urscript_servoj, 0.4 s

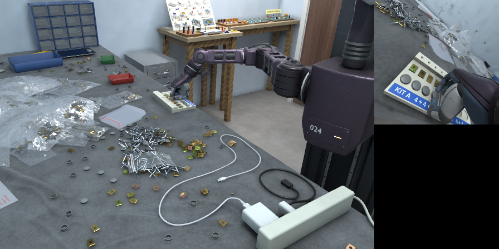R joints 93 136 -94 91 104 -54 -28, 120 -630 11, 0 0 -100, 92 -39 0, 7, tips 15 25 91, 15 51 92, 6 37 58, -8 35 51, -18 34 47. Torso joints 443. Base. Camera 899 302 512, -59 -67 -45, -75 66 1
servoj([1.6222, 2.3812, -1.6431, 1.5818, 1.8160, -0.9491, -0.4907])
rq_move(234)
set_thumb([0.015, 0.025, 0.091])
set_index([0.015, 0.051, 0.092])
set_middle([0.006, 0.037, 0.058])
set_ring([-0.008, 0.035, 0.051])
set_little([-0.018, 0.034, 0.047])
set_torso([0.443])
set_base([0.000, 0.000, 0.0000])

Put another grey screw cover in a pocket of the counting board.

rq_move(210)
set_thumb([0.014, 0.021, 0.091])
set_index([0.014, 0.057, 0.092])
set_ring([-0.008, 0.035, 0.052])
set_little([-0.018, 0.034, 0.048])
